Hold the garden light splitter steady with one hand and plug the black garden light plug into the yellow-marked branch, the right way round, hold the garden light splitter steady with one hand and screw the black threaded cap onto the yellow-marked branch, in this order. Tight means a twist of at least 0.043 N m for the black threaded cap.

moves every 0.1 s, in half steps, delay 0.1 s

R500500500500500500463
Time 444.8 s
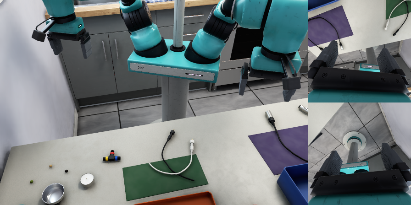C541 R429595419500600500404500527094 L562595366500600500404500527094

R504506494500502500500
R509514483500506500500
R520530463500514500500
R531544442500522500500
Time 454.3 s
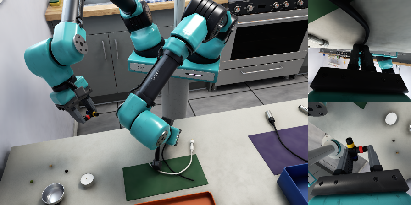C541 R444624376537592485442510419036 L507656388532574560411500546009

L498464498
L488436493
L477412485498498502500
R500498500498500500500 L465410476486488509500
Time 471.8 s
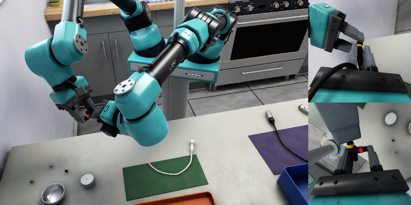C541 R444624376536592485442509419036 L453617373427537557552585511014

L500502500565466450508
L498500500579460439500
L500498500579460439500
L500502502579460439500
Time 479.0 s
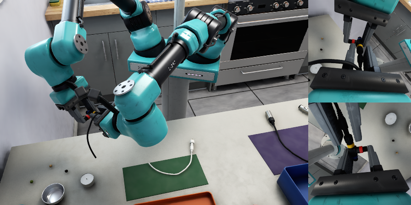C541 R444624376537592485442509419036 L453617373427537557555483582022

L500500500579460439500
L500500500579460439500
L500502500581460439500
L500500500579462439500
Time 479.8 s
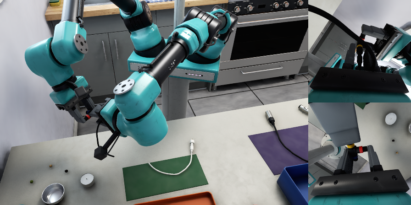C541 R444624376537592485442509419036 L453617373427537557453412497022

L500500500579460439500
L500500500579460439500
L500500500579460439500
L500500500579462439500
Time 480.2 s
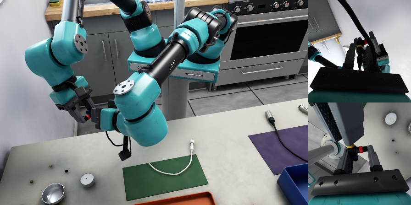C541 R444624376537592485442509419036 L453617373427537557432460438022

L500500500579460439500
L500500500579460437500
L500498500579460437500
L498502500577460440500
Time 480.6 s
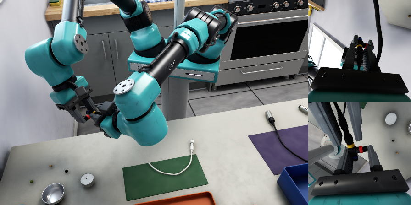C541 R444624376537592485442509419036 L453617373427537557448524418022

L500500500579458439500
L500500500581460439500
L500500500567466448478
L498500500513492489500
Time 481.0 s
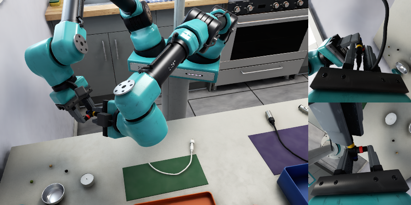C541 R444624376537592485442509419036 L453617373427537557496581442022

L500498500456522535500
L500502500429536554500
L500500500425538558500
L500500500425538558500
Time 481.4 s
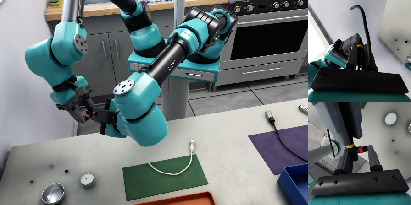C541 R444624376537592485442509419036 L453617373427537557474563426014

L500500500423538558500
L500500500425538558500
L500500500427538558500
L500502500425538558500
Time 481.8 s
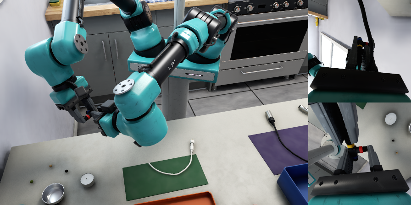C541 R444624376537592485442509419036 L453617373427537557440505420014

L500500500423538558500
L500500500425538558500
L500500500425538558500
L500500500425538558500
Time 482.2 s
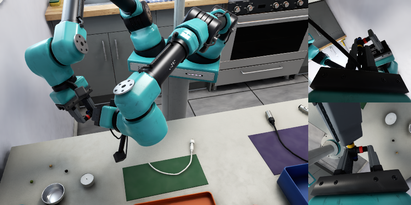C541 R444624376536592485442509419036 L453617373427537557437433462014

L500500500425538558500
L500500500423540558500
L500500500425538556500
L500500500425538558500
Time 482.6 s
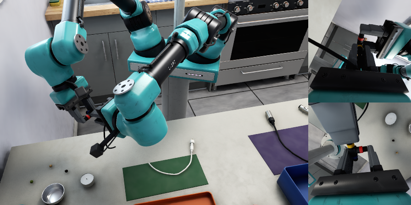C541 R444624376536592485442509419036 L453617373427537557471407524014

L500500500425540560500
L500502500423540560500
L500500500425538558500
L500500500425538558500
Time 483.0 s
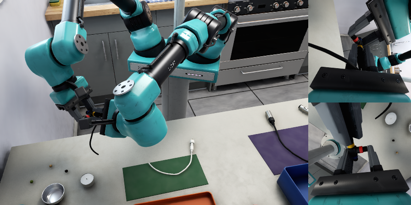C541 R444624376536592485442509419036 L453617373427537557524435572014

L500500500425538558500
L500500500425538558500
L500500500425538558500
L500500500425538558500
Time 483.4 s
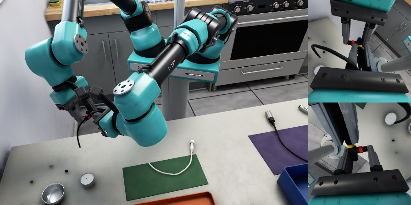C541 R444624376536592485442509419036 L453617373427537557558490581014

L500500500425538558500
L500500500425538558500
L500500502446526541500
L500500502477510517500
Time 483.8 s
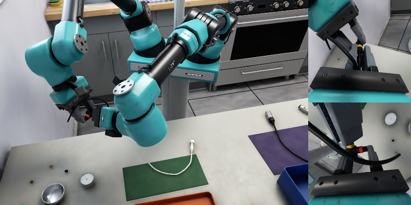C541 R444624376536592484442509419036 L453617373427537558567557548015

hold
hold
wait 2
L500500500500502500526
hold
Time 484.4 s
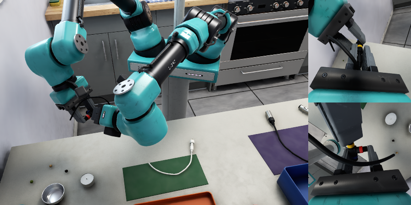C541 R444624376537592484442509419036 L453617373427537557564567539014

hold
hold
hold
hold
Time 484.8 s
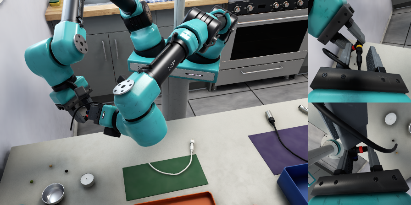C541 R444624376537592485442509419036 L453617373427537558564567538040

L502500498
L512494491
L527486480
L550476465500500502500
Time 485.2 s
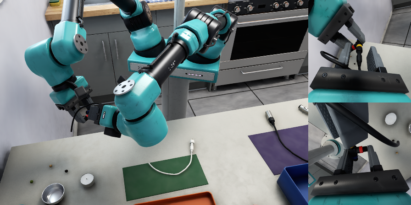C541 R444624376537592485442509419036 L454617373427537558564567538040

R500504500500498502500 L570470454
R504512498500494504500 L578466454
R508524496500486508500 L578466460
R512538493501472518500 L570472470
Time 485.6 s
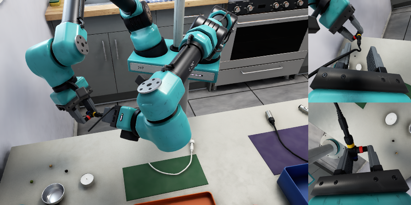C541 R444625376536592485444509418036 L467610364427537557563567538040

R516546491499460526500 L563476476500500500500
R515544489500456528500 L543484486
R514540491501454526500 L524490493500500500500
R514540491501454526500 L510498495
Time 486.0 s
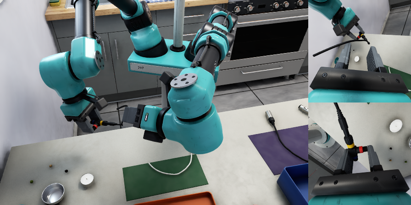C541 R447634374523597493467501406036 L480605358427537557564567538040

R514542491501454524500 L504500498
R514552491503454522500
R512560491503460518500
R510564493501476512500
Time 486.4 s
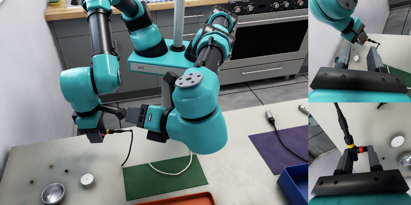C541 R450643372506600500501500400036 L482605358427537557564567538040

R508562496500490506500
R504552498
R502540498
R500524500
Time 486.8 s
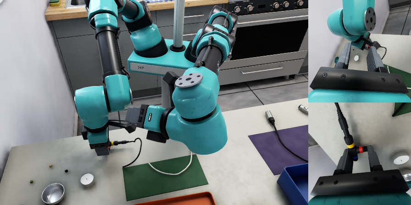C541 R452657371501600502513502401036 L482605358427537557564567538040

R500514500
R500504500
hold
R500500500
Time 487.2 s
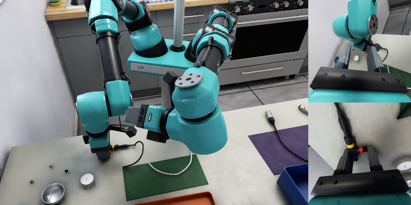C541 R452660371501600502513502401036 L482605358427537557564567538040

hold
R500500500500498500519
hold
hold
hold
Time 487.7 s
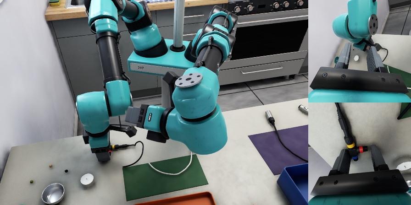C541 R452660371501600502514502401055 L482605358427537557564567538040

R500498500
R500488500
R500472500
R500450500
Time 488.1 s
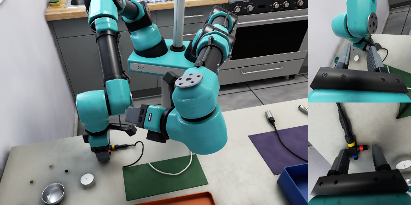C541 R452658371501600502514502401055 L482605358427537557564567538040

R500434500
R500428500
R500432500
R500446500
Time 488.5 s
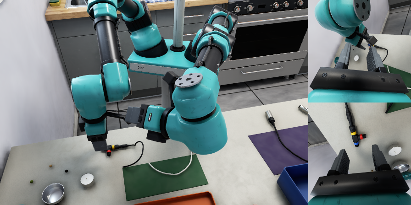C541 R452644371501600502514501401055 L482605358427537557564567538040

R500464500
R500484500
R500496500
hold
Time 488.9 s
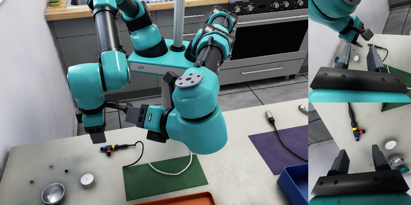C541 R452638371501600501514501401055 L482605358427537557564567538040

hold
hold
hold
hold
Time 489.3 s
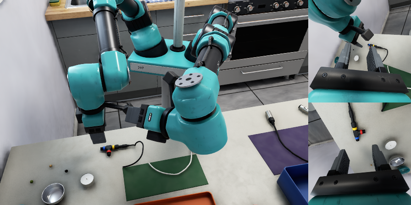C541 R452638371501600502514502401055 L482605358427537557564567538040

hold
hold
hold
hold
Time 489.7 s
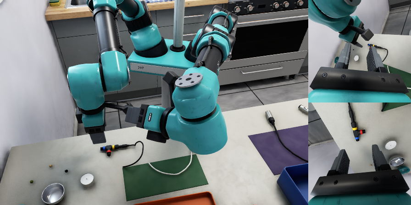C541 R452638371501600502514502401055 L482605358427537557564567538040

done
